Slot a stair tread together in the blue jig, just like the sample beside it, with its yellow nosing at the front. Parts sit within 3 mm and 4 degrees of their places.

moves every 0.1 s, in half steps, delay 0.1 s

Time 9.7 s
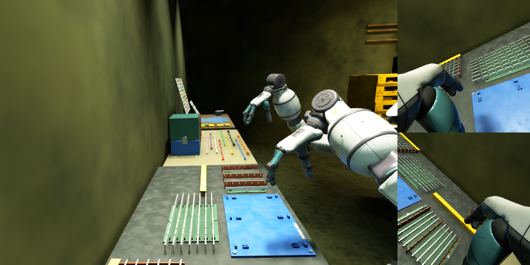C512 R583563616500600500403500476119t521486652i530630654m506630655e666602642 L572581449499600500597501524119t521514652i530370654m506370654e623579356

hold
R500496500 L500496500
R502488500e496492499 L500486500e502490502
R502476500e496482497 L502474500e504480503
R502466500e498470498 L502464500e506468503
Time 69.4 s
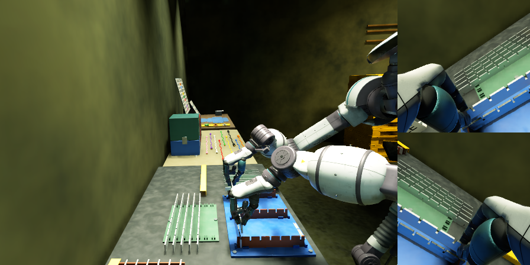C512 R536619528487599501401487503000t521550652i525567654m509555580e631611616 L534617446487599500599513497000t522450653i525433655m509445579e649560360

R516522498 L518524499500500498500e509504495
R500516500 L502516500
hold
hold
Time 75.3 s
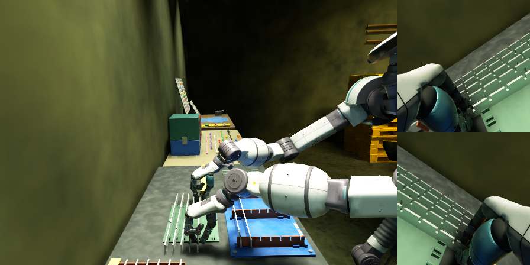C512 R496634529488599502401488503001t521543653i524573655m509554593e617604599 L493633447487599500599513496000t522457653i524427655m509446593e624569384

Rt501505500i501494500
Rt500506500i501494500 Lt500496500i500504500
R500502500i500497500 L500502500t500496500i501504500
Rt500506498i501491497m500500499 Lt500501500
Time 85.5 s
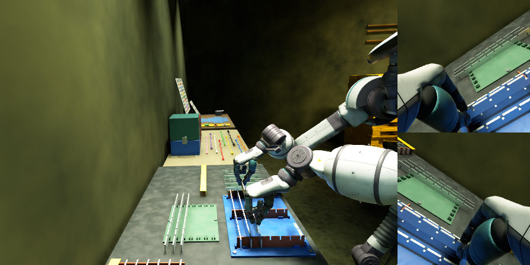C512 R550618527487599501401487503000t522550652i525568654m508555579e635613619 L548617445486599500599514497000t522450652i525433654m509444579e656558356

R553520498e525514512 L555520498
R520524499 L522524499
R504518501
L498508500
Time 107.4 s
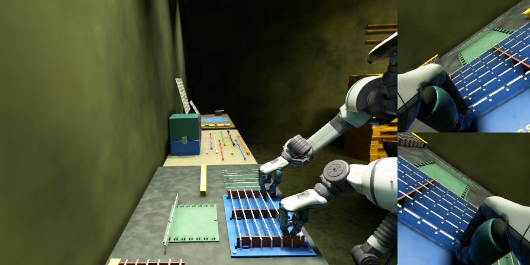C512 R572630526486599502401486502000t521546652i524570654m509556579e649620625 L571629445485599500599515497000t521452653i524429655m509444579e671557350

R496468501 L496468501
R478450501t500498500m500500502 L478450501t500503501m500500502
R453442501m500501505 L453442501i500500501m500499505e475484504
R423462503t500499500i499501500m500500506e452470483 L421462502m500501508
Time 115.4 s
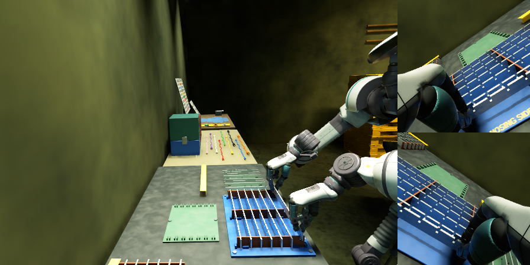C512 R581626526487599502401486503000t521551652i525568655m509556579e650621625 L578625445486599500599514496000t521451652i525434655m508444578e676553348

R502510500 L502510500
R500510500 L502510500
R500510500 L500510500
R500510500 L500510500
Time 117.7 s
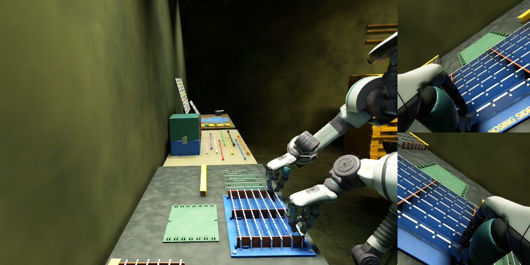C512 R580624527486599502401486501000t521543653i524574655m509554583e649620626 L578623446485599500599515493001t521457652i524428654m508444578e675553348

R475460520500472498500i500499500m500501508e487454547 L492460570498528500500m500502509
R468484526500466498500 L489486585498534498500t500500501m500501506e442514522
R466502527500462498500 L488502593500538498500m500500504
R466500527498462500500m500500503 L486498591500538498500m500500503
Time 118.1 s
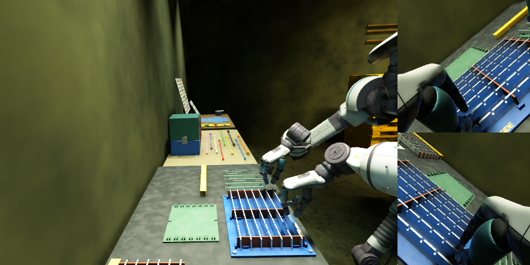C512 R574619531487599500403488477001t521543653i524574655m509554591e648611637 L576618464486599502594514469001t521457653i524427655m508446586e664556352

R468500526498462498500m500500502 L491500590500538498500
R466498525498462498500 L491498590500538500500m500500503
R464500527498460498500 L490500592500538498500m500500503e431514540
R466502527498460500500 L488500591500536498500e429508544
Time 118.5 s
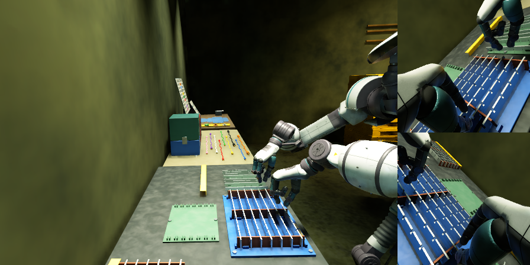C512 R567619536490599498414490450001t521543653i524573655m509554593e650602647 L574618483489599505582512444001t521458653i524427655m508447590e649560360

R463500529498462500500 L486500591500536500500m500499503e430508548
R466502527500462498500 L488500591500538500500
R466500525500462498500 L491500590500538498500
R464502525498462498500 L489500589500538498500
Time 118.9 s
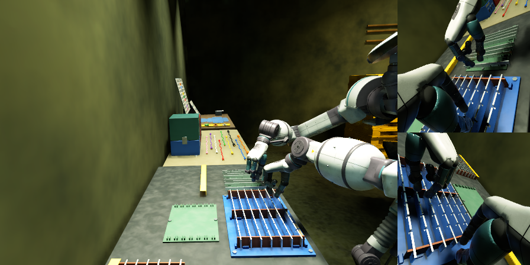C512 R560619542492600496431491428001t521543653i524573655m509554593e648594652 L572618503491599506563511423001t521458653i524427655m508446593e633562372

R464502527498462498500 L488498591500538498500e430496564
R464502527500462498500 L488500591498536498500e429494568
R464500527500462498500 L488498591500536500500e432496573
R466502525500462498500 L490500592500538498500e436498575
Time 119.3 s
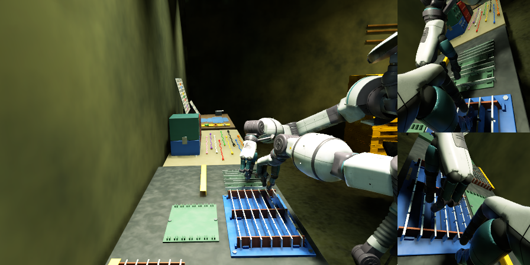C512 R552619548495600494455492411001t521543653i524573655m509554593e644589652 L569618523494600507539509408001t521458653i524427655m508446593e618562387

R466498525500462498500 L489498589500538498500e439498582
R464500525500462498500 L488500591500536498500e445502587
R464504525500464498500 L488504591500536500500
R466510523502464498500 L489510589498536500500
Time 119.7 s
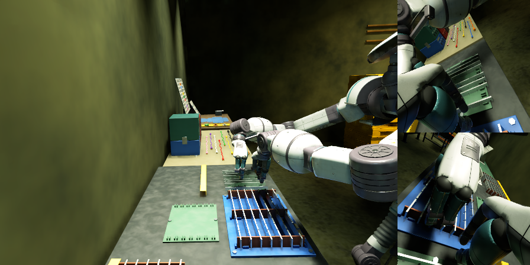C512 R545619553498600493482492402001t521543653i524573655m509554593e637587646 L567618543497600508512508401001t521458653i524427655m508446593e605562406

R475538518502472498500 L492538570498528498500
R482566511502482500500 L495564546500518500500e486538554
R491568505502490500500 L499566520502510500500e498534526
R496546501 L499548504
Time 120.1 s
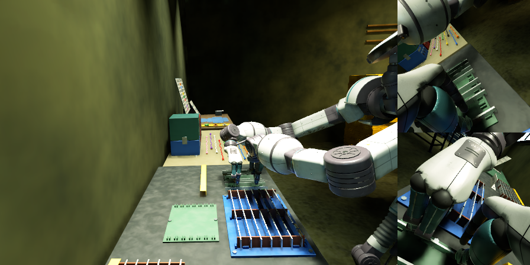C512 R541630556500600493497493400001t521543653i524573655m509554593e633591641 L566629554499600507496507400001t521457653i524427655m508446593e601568419

R500532500 L500534498
R502530498 L502530498
R500518500 L500518500
R500506500
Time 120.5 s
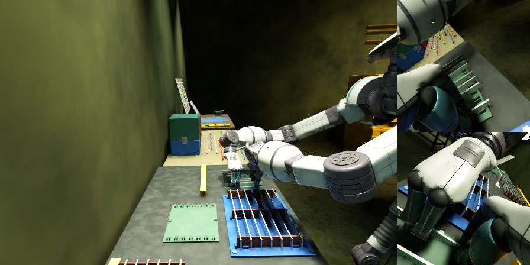C512 R541636556499600494497494400001t521543653i524573655m509554593e634593640 L566635554499600508496508400001t521458653i524427655m508446593e602572419

hold
hold
hold
hold
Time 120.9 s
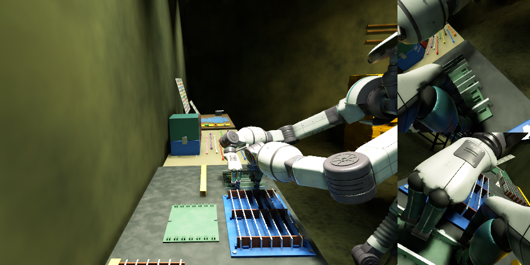C512 R541636556499600494497494400001t521543653i524573655m509554593e634593640 L566635554499600508496508400001t521457653i524427655m508446593e602572419

R500502500t500502500i500497500 L500500500t500497500i500504500
R500502500500500498500t500504500i500495500 L502498498498498500500t500495500i500505500
Lt500495500i500506500
Rt500504500i500495500 Lt500495500i501506500
Rt500504500i500495500 Lt500495500i500503500
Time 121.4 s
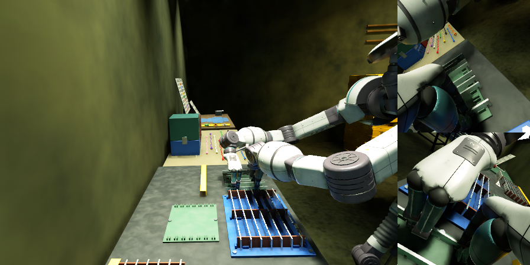C512 R541636556500600494497494400000t521546653i524569655m509554593e634593640 L566635554499600507497507400000t521453653i524431656m508446593e602571419

Rt500499500i500499500 Lt502487496i503514495m500500498
Rt502512496i503486495m500500498 Lt503474489i505528487m500501496
R500498500t503526489i505473487m500499496 L500500500t505464481i508538479
R500490500t505537482i507466480 L500490500t505465482m500500496
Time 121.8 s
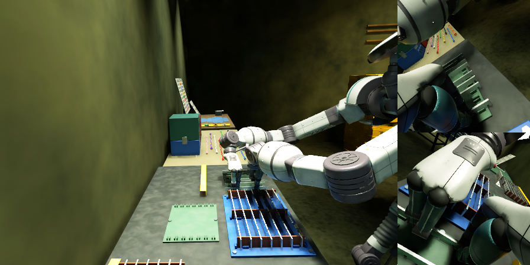C512 R541636556500600494497494400000t522546653i525565655m509554592e634593640 L566635554499600507497507400000t522450653i526433655m508446590e602571419

R500476500m500500496 L500476500t505465483i507539480m500500496
R501450496t505536483i507464480m500500496 L501450496i508538480m500500496
R502430488t505535484m500500496e485472506 L500430488t505464483m500500496e494462483
R501432456m500500496e473474490 L500432458e506460458
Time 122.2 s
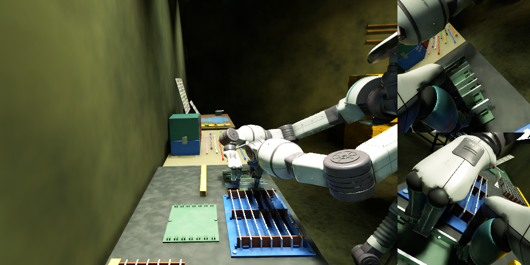C512 R541629555500600494497494400000t521549652i525567655m509554586e632589641 L566627553499600507497507400000t521451653i525434655m509446585e601567417

R501452423 L499452423m500500496e522472433
R501476399t505534484i508462480m500500496 L499476399e536486419
R498490391 L496492390m500500497e545492416
R498498391m500501497 L498500391m500499498e551494417
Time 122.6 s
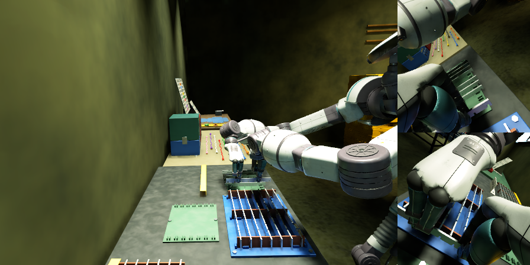C512 R541620538500600494497494400000t521550652i525567655m509554582e624588632 L566618536498600507498507400000t521451653i525434655m509446581e608562401

R500502393 L498502393500502500500e552494421
R500500393 L498500393m500498498e554494425
R502500393m500501498 L500502391e555494429
R500498391 L498502391e556492434
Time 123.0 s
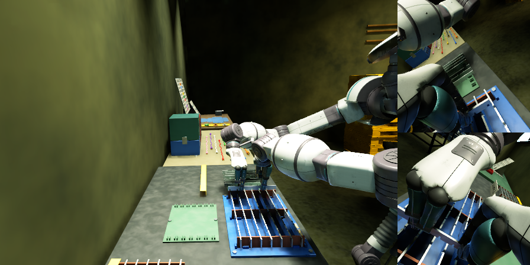C512 R541620515500600494497494400000t521550652i525567655m509555580e616590617 L566618513498600508497508400000t521451653i525434655m509444579e620561384

R500500391500500502500 L498500391e558490438
R500500391 L498500391e559488442
R500500391 L498502391e559488446
R500500391 L498502391e558488450
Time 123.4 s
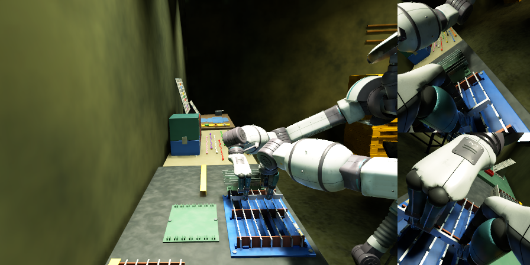C512 R541620491500600494497494400000t521550652i525567655m509556578e609590601 L566618489498600508497508400000t521451653i525434655m509444578e634559371

R500500391 L498502391e557488454
R500500391 L498500391e555486458
R500500393 L498502393e552486461
R501504401 L499504399e547488469
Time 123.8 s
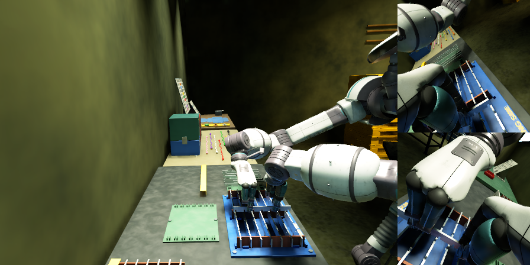C512 R541620467500600494497494400000t521550652i525567655m509556578e604588582 L566619466498600508497508400000t521451653i525434655m509444578e646556361

R501506415 L499508413e540490476
R500516447 L498516445e522496487
R499522478 L499524478
R498516498 L498516498
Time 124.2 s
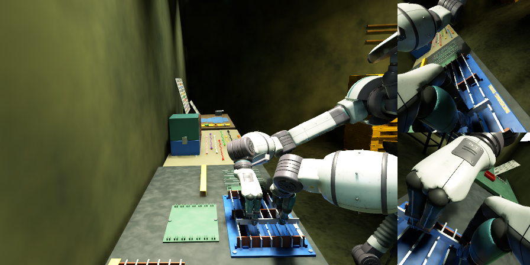C512 R541622452500600494497494400000t521550652i525567655m509556578e603588571 L566621450498600508497508400000t521451653i525434655m509444578e653555357

L498506502
hold
hold
L500500500500502500500
